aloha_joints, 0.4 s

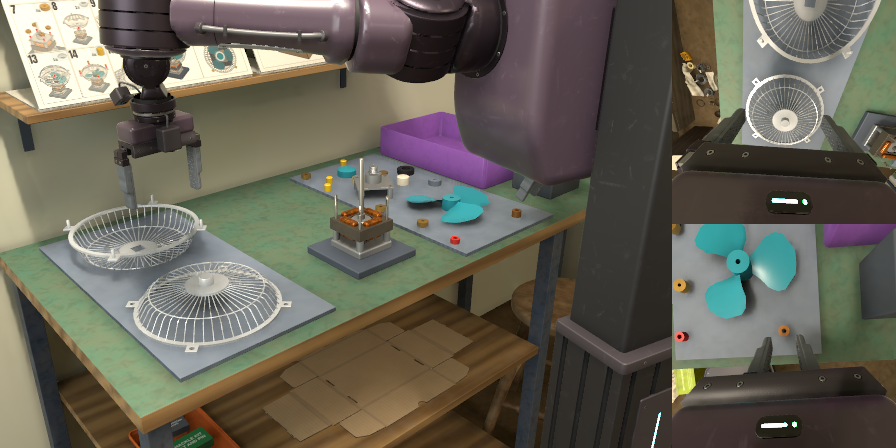R joints 90 81 -125 125 -34 -27 -77, 407 -280 71, 40 11 -91, 26 -96 0, 34. L joints 114 76 -118 93 -84 5 125, 443 462 196, 0 0 -100, 33 -95 0, 110. Torso joints 778. Base. Camera -600 661 589, 82 -40 -41, -44 -90 -1
[1.984, 1.320, -2.065, 1.621, -1.469, 0.095, 2.184, 1.00, 1.565, 1.412, -2.185, 2.180, -0.590, -0.477, -1.343, 0.31, 0.778, 0.000, 0.000, 0.000]

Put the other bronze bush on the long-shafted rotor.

[1.983, 1.319, -2.065, 1.619, -1.468, 0.096, 2.183, 1.00, 1.541, 1.375, -2.190, 2.148, -0.555, -0.478, -1.344, 0.31, 0.778, 0.000, 0.000, 0.000]
